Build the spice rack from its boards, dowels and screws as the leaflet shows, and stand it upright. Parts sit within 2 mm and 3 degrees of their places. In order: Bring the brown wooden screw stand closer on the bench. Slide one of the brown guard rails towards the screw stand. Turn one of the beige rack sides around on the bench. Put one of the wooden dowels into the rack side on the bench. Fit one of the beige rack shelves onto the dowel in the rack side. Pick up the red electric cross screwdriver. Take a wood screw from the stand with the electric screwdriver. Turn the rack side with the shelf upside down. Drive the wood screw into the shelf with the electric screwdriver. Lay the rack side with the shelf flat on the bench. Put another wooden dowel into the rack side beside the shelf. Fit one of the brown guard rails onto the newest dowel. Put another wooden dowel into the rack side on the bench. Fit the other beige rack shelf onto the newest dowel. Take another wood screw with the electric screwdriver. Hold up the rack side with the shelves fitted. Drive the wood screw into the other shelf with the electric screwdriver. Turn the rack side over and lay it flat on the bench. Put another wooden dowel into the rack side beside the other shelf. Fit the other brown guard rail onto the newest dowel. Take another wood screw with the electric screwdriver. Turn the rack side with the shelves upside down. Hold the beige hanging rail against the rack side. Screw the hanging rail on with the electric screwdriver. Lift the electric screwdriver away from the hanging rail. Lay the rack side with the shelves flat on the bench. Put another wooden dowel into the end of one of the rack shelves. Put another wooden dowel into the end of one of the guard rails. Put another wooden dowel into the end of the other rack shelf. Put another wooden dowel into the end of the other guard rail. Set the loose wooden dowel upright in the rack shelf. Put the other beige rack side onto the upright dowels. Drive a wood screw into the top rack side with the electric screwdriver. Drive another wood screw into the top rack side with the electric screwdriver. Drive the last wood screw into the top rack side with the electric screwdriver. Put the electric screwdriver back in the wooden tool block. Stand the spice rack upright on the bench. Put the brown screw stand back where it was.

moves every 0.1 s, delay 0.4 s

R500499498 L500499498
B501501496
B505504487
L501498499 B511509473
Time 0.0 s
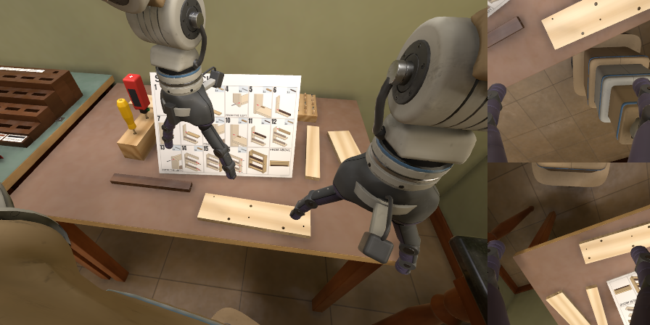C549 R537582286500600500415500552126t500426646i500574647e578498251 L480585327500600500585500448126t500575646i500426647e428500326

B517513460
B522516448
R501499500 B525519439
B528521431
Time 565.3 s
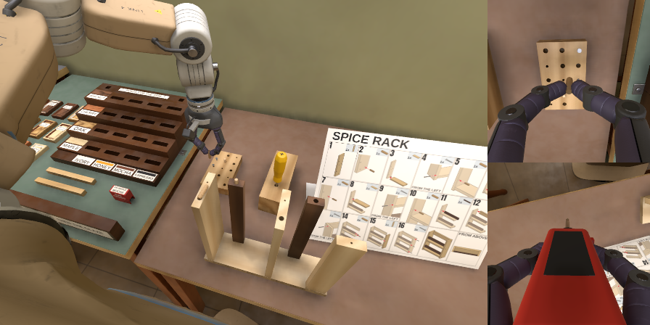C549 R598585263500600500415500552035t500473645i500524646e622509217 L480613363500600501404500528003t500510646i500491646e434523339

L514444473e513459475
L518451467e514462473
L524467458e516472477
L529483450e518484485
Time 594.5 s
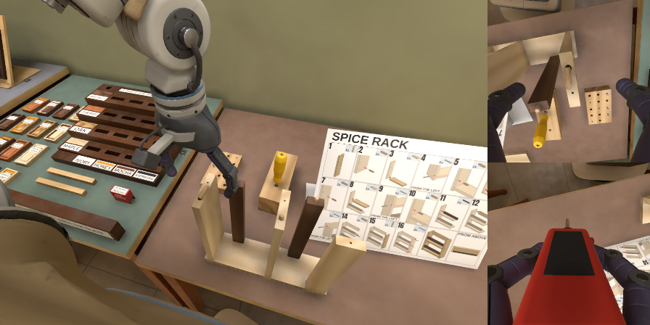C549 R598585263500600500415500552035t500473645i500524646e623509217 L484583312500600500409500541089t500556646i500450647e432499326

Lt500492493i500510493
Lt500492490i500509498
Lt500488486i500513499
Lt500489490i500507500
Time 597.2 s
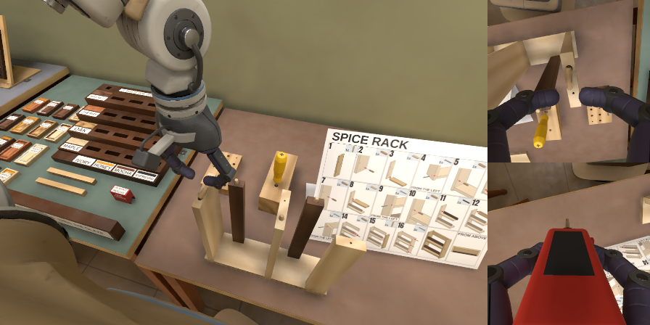C549 R598585263500600500415500552035t500473645i500524646e623509217 L484583311500600500409500541017t500517630i500484631e432499326

L499510499t500498499i500504499
L499505498t500500501i500500501
L499501498t500498499i500503499
Lt500500501i500498501
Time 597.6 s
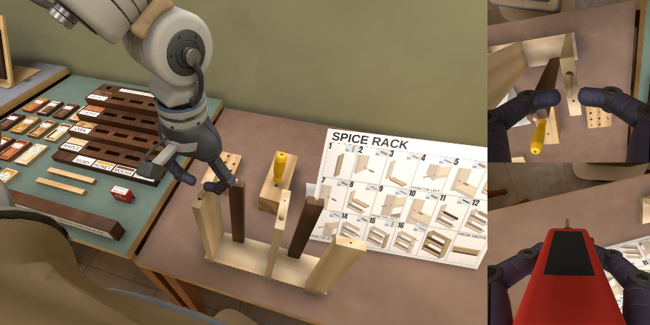C549 R598585263500600500415500552035t500473645i500524646e623509217 L483588311500600500408500539012t500516629i500487629e434502329

hold
hold
L500500499i500499501
L500501499
L500502499
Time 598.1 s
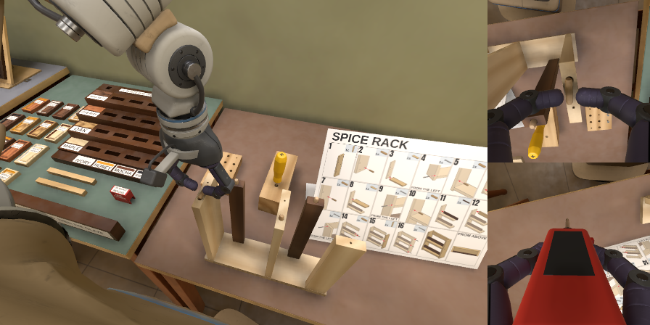C549 R598585263500600500415500552035t500473645i500524646e623509217 L483590311500600500408500538011t500515629i500487629e435503329

L499502499
L499502499
L499501499
L499501498
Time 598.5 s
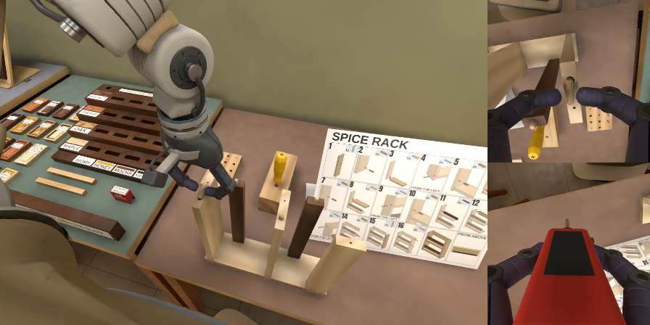C549 R598585263500600500415500552035t500473645i500524646e623509217 L484590311500600500408500538013t500515630i500486631e435503330

L499501498
L499501499
hold
L499500499
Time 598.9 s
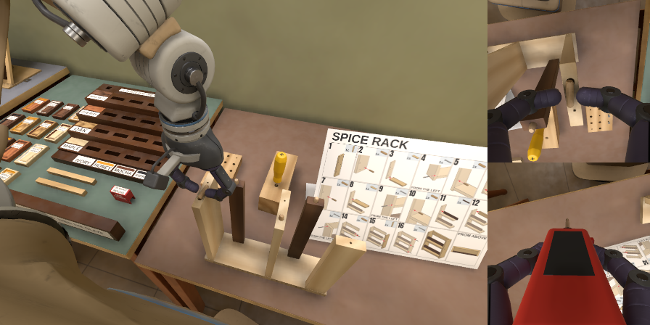C549 R598585263500600500415500552035t500473645i500524646e623509217 L484591311500600500408500538013t500515630i500486631e436504330

L500500499
L500500499
L499500499
hold
